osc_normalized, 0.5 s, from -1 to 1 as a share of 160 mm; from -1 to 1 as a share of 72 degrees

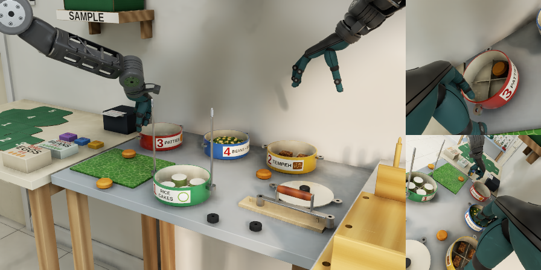R 299 -260 1041, 0 0 -100, -1 100 0, 96, tips 15 -12 123, 21 106 124, 4 106 125, -13 107 122. L 234 277 858, -3 14 -99, -94 -33 -2, 29, tips 15 -17 124, 15 -77 125, 7 -44 74, -10 -40 65. Base. Camera -814 -603 1294, 80 50 -33, 53 -85 0

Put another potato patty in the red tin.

[0.000, 0.000, 0.000, 0.000, 0.000, 0.000, -1.00, 0.000, 0.000, 0.000, 0.000, 0.000, 0.000, 0.000, 0.000, 0.000, 0.000, 0.000, 0.000, -0.365, 0.136, -0.145, 0.094, 0.026, -0.057, 0.39, 0.000, 0.000, 0.000, 0.000, 0.000, 0.000, 0.000, 0.000, 0.000, 0.000, 0.000, 0.000, 0.000, 0.000, 0.000]
